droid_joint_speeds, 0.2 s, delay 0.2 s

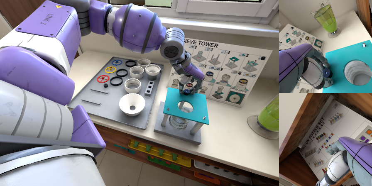R joints -38 15 5 130 66 41 43, 264 -315 94, 98 21 0, 21 -98 0, 96, tips 15 -12 123, 21 106 124, 4 106 125, -13 107 122. L joints 142 60 -123 114 81 -40 25, 518 184 164, -1 0 -100, -83 56 1, 29, tips 15 -25 125, 24 -69 125, 7 -69 126, -10 -40 65. Torso joints 399. Base. Head 50 46. Camera 148 61 499, 45 53 -72, 76 -65 0

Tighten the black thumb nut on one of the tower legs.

[0.00, 0.00, 0.00, 0.01, 0.00, 0.00, -0.01, 0.00, 0.000, 0.000, 0.000, 0.000, 0.000, 0.000, 0.000, 0.000, 0.000, 0.000, 0.000, 0.000, -0.05, -0.43, 0.09, 0.21, -0.59, -1.22, 2.31, 0.70, 0.000, 0.000, 0.000, -0.005, 0.000, 0.000, 0.000, 0.000, 0.000, 0.000, 0.000, 0.000, -0.002, 0.000, 0.000, 0.00, 0.00, 0.00]
